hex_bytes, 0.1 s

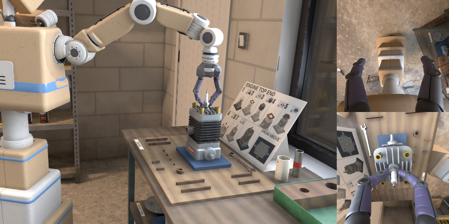R 155 285 1197, 0 100 0, -98 0 -19, 15, tips 0 -14 146, 0 18 146. L -534 316 1562, 0 100 0, 98 0 -18, 126, tips 0 75 146, 0 -74 147. Base. Camera 529, 1 27 96, 100 -4 0

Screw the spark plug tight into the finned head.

804804807801800AACFEE800800800800800800800800800800800800000800800800800800800800800800
